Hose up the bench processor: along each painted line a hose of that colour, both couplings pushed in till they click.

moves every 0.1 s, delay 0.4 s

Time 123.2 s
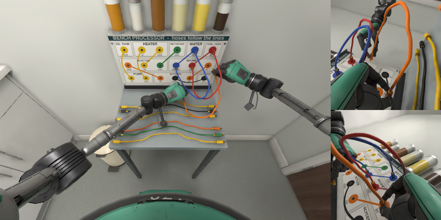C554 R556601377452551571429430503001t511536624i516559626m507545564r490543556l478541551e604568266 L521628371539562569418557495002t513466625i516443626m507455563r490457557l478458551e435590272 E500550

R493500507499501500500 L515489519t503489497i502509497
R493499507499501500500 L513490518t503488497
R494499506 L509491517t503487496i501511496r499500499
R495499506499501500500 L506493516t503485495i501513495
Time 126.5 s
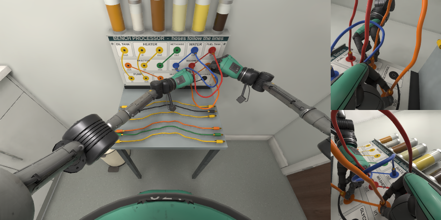C553 R552600387454553571429430507000t511536624i516557625m507545563r490543556l478541551e597568276 L531620388539561569419558495001t514466625i516444626m507455562r489457556l478458551e455576287 E500550

R500500500 L499501500
R500500499 L500501499
hold
R499500501
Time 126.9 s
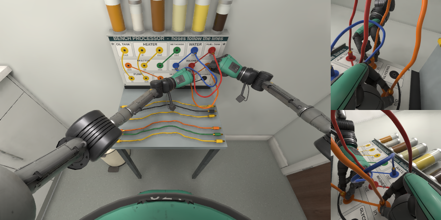C553 R552600388454553571429430507000t511536624i517557625m507545563r490543556l478541551e597568276 L531620389539560570419558496001t515466625i516444626m507455562r489457556l478458551e454575289 E500550

hold
hold
L500500501500500500500
hold
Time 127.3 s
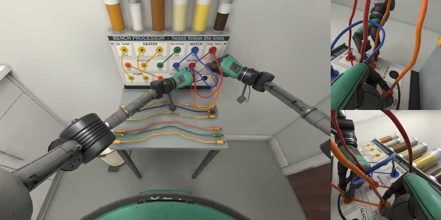C554 R552600385454553571429430507000t511536624i516558625m507545563r490543556l478541551e599568273 L531620387539561569418558495001t514466625i516444626m507455562r489457556l478458551e452577286 E500550

hold
hold
hold
Rt502512496i501490496 Lt504477491i504520491m500500501
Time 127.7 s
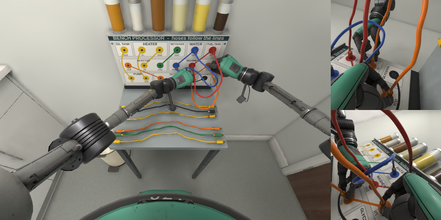C554 R552600386454553571429430507000t510536624i516557625m507545563r490543556l478541551e598568273 L531620387538560570419558495001t514466625i516444626m507455562r489457556l478458551e452577286 E500550

Rt500501500i500499500 Lt502488496i502509496m500501505r500502504l501502502
Rt500499500i500501500 Lt502500499i500497499m500501509r501504506l500501504
Rt500498500i500501500 Lt501505500i499492500m500501507r500502505l501502505
Rt500498500i500502500 Lt501505500i499492500r500500503l500501505
Rt500498500i500503500 Lt501505500m499500504r500500502
Rt502496500i499505500m500499504r500498503l501499503 Li500498500m499500505r500500502l500500504
Rt503497500r500499503 Lt500500499m499500505r500500502l501500504
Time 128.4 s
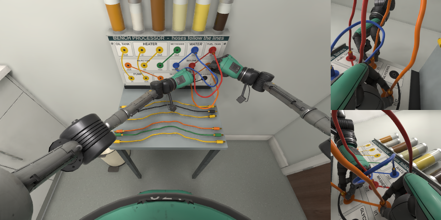C554 R552600386454553571429430507004t510534624i516559626m507545563r490543556l478541551e598568273 L531620387538560570419558495004t515468625i516440625m507456570r490460561l478460555e452577286 E500550

Rt504498500m499499508r500498506l501498506 Lt500499500i500501500m500500504r500500502l501500505
Lr500500502
R500500497l500500503 L500501498
R501500494m500500502r500500502l500500502 L499501494498501501500
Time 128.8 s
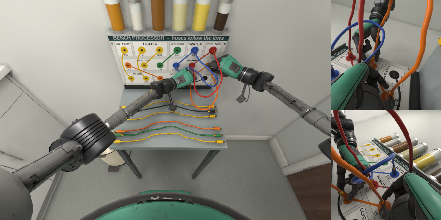C554 R552600386454553571429430507008t511531624i516563626m507544565r490542558l478541552e598568273 L531620387538560570419558495011t515472625i515435625m506457574r490460564l478461559e452577286 E500550

R501500491m500500502r500500502l500500502 L499501490l500499500
R501500490m500500502 L499501489l500499499
R501500492m500500502r500500502 L499501490m500500499
R500500496l501500501
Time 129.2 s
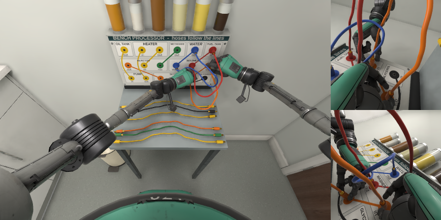C554 R552600385454553571429430507010t514530624i515565626m506543571r490541563l478540557e599568272 L531620387538560570419558495010t515471625i515435625m506457577r490460566l479461563e450578285 E500550

Rr500499501 Ll500500499
Rr500499501 Lm500500498
Ll500500499
Ll500501499
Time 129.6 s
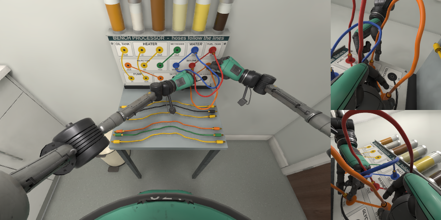C554 R552600382454553571429430507009t514530624i515565626m506543573r490541565l478539559e601568270 L530621383538562569418557494010t515471625i515435625m506457577r490460566l479460562e446580284 E500550

Lm500499499l501501498
L499499500
L499499501
hold
Lm499501500
hold
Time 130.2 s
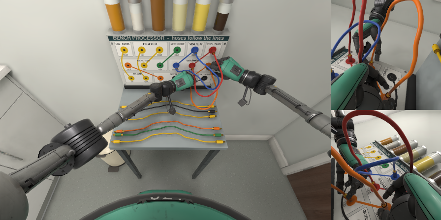C554 R552600382454553571429430507009t514530624i515565626m506543574r490540566l479539560e601568270 L530621383538562569418557495010t515471625i516436625m506456574r490460566l479461560e446580284 E500550

hold
R501499500t501504501i501494500 L499501500t500494500i500504500
R501498500 L498501499m501500500
Rt501504500i501494500 Lt500494500i500504500
R500499500t500506500i500494500 Lt499495500i500504500
Rt500506500i500494500 Lt499495500i500504500
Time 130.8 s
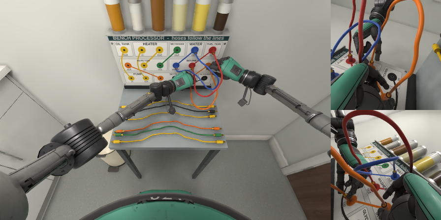C554 R552600382454553571429430507008t514530624i515564626m506543574r490540566l479539560e601568270 L530621383538562569418557495008t515470625i516437625m505457574r490460566l479461559e446580284 E500550

Rt500505500i500494500 Lt500495500i501504500
Rt500502499 Lt500494500i500505500
Rt501516495i503483494m500500499r500500498l500500499 Lt501492497i501507498
R499500501t503529488i506470486m500500497r500500497l500500497 L500499502t502478491i503521491m500500497r500499498l500499498
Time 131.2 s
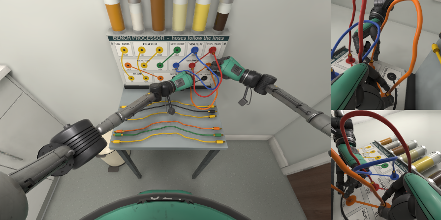C554 R552600382454553571429430507000t515536625i516557626m506543574r490540566l479539560e602568270 L530621383538562569418557495000t515463625i516442625m507457574r490460566l479461559e445580284 E500550

R498501502t505537482i508463479 L500498503t504466484i506532484r500500497l500500497
Rt503529487i506470485m500500497r500500497l501500497 L499498505t504464482i507534482m500500497r500500497
R499500502t503529487m500500497r500500497l501501498 L497499509m500500497r500500497l500500497
R500500505t504532485i507467483m500500497l501501498 L496500514m500500497r500500497
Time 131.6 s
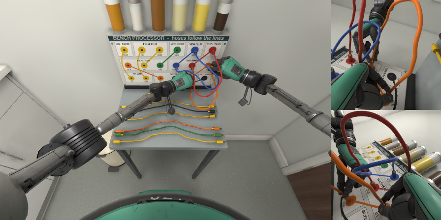C554 R552600382454553571429430507000t515537625i516555626m506543573r490540565l479539559e602568270 L530621383538562569418557495000t515462625i516443626m507457574r490460566l479461559e445580284 E500550

R500501508t503525490i505473488m500500497r500500497l500500498 L495500519m500500497r500500497l501499498
R500502511t502519493i504479492m500500497l500500498 L494501520m500500497r500500497l501499498
R500503515t502523491i504476489m500500497r500500497l500500498 L493501520m500500497l500499498
R500504518t502527489i505473487m500500497l500500498 L495503516499499500500m500500497r500499497l500500498
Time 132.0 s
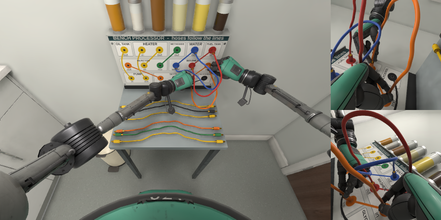C554 R552600382454553571429430507000t515538625i516555626m506543569r491540561l479540555e601568271 L530621384539562568418557495000t516461625i516444626m507456570r490460562l479461556e447579286 E500550

R500504520t503530487i506470485m500501498r499501498l500501498 Lm500500497l500499498
Rt503533484i506466482m500501498 Lm500499498
Rt503535482i506464479 Lm500499498r500499499l500499499
R501504515m500501499r500502499l500501499
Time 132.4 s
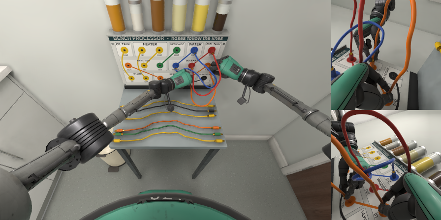C553 R551600385453553571429430506000t516538625i517554626m506543565r491540558l479540553e598568275 L529620387540561568418558496000t516461625i517444626m507456566r490460559l479460553e451577289 E500550

Lr499499499
Lr499499499
R500503511t502532485i505467483m500500501r500500501l500500501 L496503512t503468484i505530484m500500501r500499500
R500502504t500516493i502483492m500499505r500500503l501499503 L499502505t501484493i502516493m500502503r500501502l500501501
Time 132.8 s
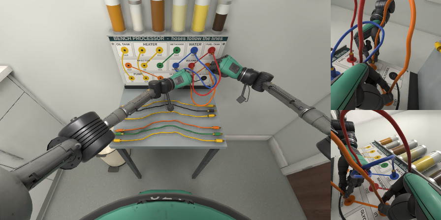C553 R552600387453553571429430506000t517538625i517554626m506545563r490542556l478541551e598568277 L529620388540561568418558497000t516461625i517444626m507455563r490458557l479459551e451576289 E500550

R499502501t499498499i499503498m500499509r500498508l501498507 L501502501t499503498i499498498m500500506r500501505l501502505
R499501502t499491500i498510499m500501508l500498504 Lt499510500i498492500m500501506r500502509l501502508
R500500502t499490500i498511499m500501504r500500504 Lt499511500i499491500m500500505l500501507
Rt499491500i498511500m500500502r500500502l500500502 Li499491501l500500505
Rt500497500i500504500r500500502 Lt500503500i499494500m500500502l500500504
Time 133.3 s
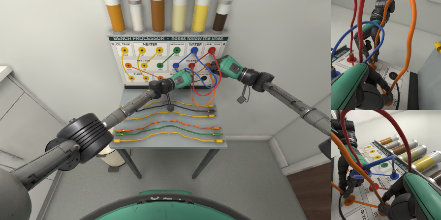C553 R552600384454553571429430507000t516538624i516555626m506544566r490542558l479541553e600568273 L530620385540561568418557496000t516461625i516444626m507456565r490459557l478459552e448578287 E500550

Ri500500501 L500499500i499499500m499500502
R506497494t500502500i500498500m500499501l500500502 L494495496i500502500m499500502
R517492484499501499500t500501500i500498500 L483488486499499500500t500499500m499500503e456503497
R527489475498503498500m500500501 L471483476499497501500m500500503
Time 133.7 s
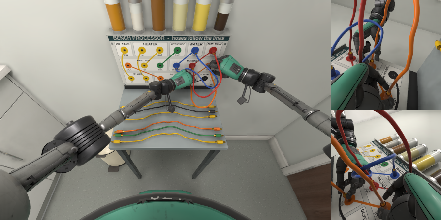C554 R552600384454553571429430507013t515528624i515566625m506545572r490541564l478539557e600568271 L530621385539561569418557495011t515472624i515434625m507456571r490460566l479461560e448578285 E500550

R530488469498505497500m500500501 L463483468498495502500m500500502l500500499
R525492468496508496500 L458487467498493502500
R518497470495510494500 L456492469497490502500
R510501473493512493500 L454497471496487503500l500500498
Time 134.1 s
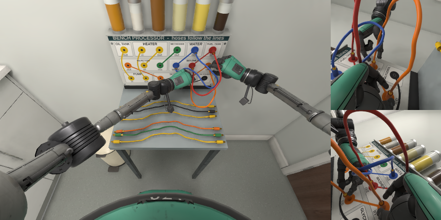C554 R556598380456554571429430508010t515529624i515565625m506544573r490540566l478540560e606565265 L526617382538562569418557494010t515471624i515435626m506457574r490460566l479461562e434579284 E500550

R504504475492514492500 L453500473495485504500
R500505477492516493500 L453502475495484505500
R497507477492516493500 L452503476496484505500
R496508477493516493500 L452503476496484505500e470486481
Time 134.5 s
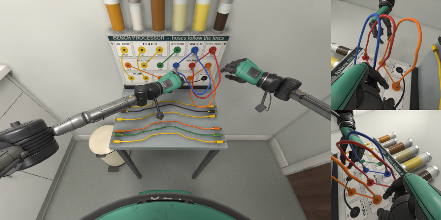C554 R565596368468561572426436521010t515529624i515565625m506543574r490540566l478540560e618558251 L509613370527565571417554483009t515471624i515435625m506457575r490460566l479461561e410573280 E500550

R496508477493516493500 L452504476495483505500e473486481
R497509477493516493500 L455502477495482506500
R497509478494517493500 L457504476495482506500
R495511477494517493500 L462504476496483506500
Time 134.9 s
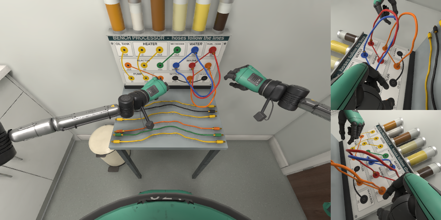C554 R566599358490571569427447544010t515529624i515565625m506543574r490540566l478540560e622551242 L489614360508570571420547462010t515471624i515435625m506457575r490460566l479461559e395566273 E500550

R493512477494517494500 L466505476496483506500
R493513477495516494500 L471505476495482506500
R492514477495517494500 L476505476495482506500
R491515477495517493500 L480505477495482506500e502504499
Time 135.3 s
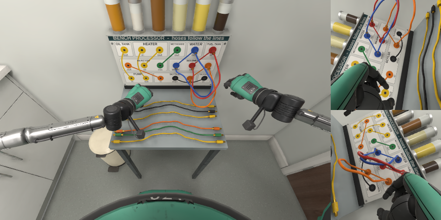C554 R565603349512577563435459563010t515529624i515565625m506543574r490540566l478540560e623552238 L471615351486574566429539441010t515471624i515435625m506457575r490460566l479461559e387563266 E500550

R491516476494517493500 L483506477495482506500e505507502
R491517476495517493500 L486506477495482506500e508510503
R490518477495517493500 L488507476495482506500e511514503
R489518478495517493500 L489507477496482506500e513515504
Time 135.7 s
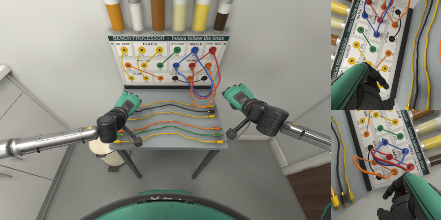C554 R562609340531580552449468580010t515529624i515565625m506544574r490540566l478540560e619560238 L459617341466576555442530424010t515471624i515435625m506457575r490460566l479461559e386563263 E500550

R490519478495517492500 L490508477496482506500
R491520479495517492500 L490510479495482506500
R491522481495517492500 L491513481495482506500
R492527485495517492500 L494520485495482506500
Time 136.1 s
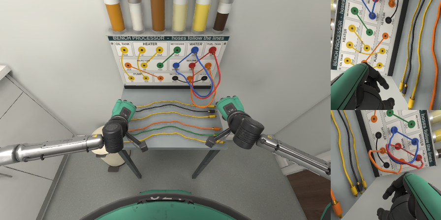C554 R559616330549579537466478592010t515529624i515565625m506544574r490540566l478540560e610575239 L452620331449576540461521410010t515471624i515435625m506457575r490460566l479461559e389568264 E500550

R494533491495517492500 L497528491496482506500
R497529495496513494500 L499526496496486505500
L500515499
R500503499500502499500 L501504499
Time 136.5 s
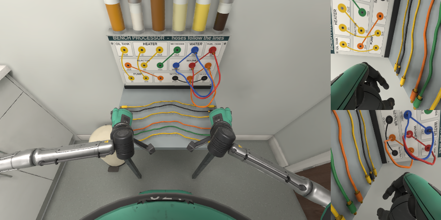C554 R557624321564575519487487598010t515529624i515565625m506544574r490540566l478540560e597588240 L448624322435573521483513402010t515471624i515435625m506457575r490460566l479461559e396575265 E500550

hold
hold
R499504502 L499505497501498499500
R498509503 L499511495501496499500
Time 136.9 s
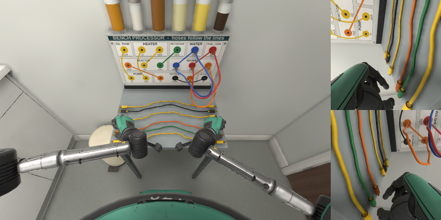C554 R556633319570571505501492600010t515529624i515565625m506544574r490540566l478540560e590592241 L447632320429570507498508400010t515471624i515435625m506457575r490460566l479461559e402580266 E500550

R498510502 L500512495e504503500
R499508500 L500509498
R500506499 L500506502
R500505499500499499500 L500504504
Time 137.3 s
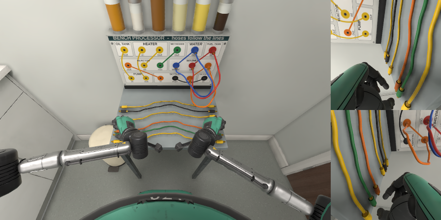C554 R556634319571571505501491600010t515529624i515565625m506544574r490540566l478540560e589593242 L447634319430571507499509400010t515471624i515435625m506457575r490460566l479461559e402581265 E500550

R500503500 L500503506
R500504500500500500500 L500504507
R500505501 L500506505
R500506500 L500506501
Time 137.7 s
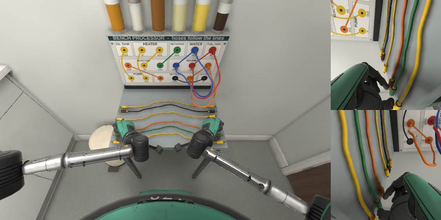C554 R555637319571571505501491600010t515529624i515565625m506544574r490540566l478540560e588593241 L447637319430571506501509400009t514470624i515435625m506457575r490460566l479461559e403581266 E500550

R500506500 L500507498
R500505499 L500507498
hold
R501504500t504499501 Lt504502501
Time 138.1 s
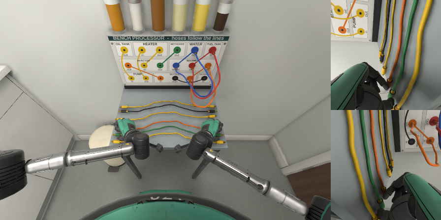C554 R555639320571570506501491600010t515529624i515565625m506544574r490540566l478540560e587594241 L447639321430571506501509400009t515470624i515436625m506457575r490460566l479461559e404582266 E500550

hold
Rt506498501 Lt506503501
Rt507498501 Lt507504502
Rt505504500i500496500 Lt505498501i501505500
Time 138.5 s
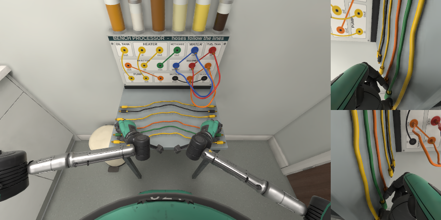C554 R555640320571570506501491600009t511530624i515565625m506544574r490540566l478540560e587594242 L448641321430571506501509400007t511469623i515436625m506457575r490460566l479461559e405582266 E500550

Rt504504500 Lt504497501
Ri500495500 Lt504496501i501505500
Rt504505500i501494500 Lt504495500i501507499
Ri501494500 Lt504494500
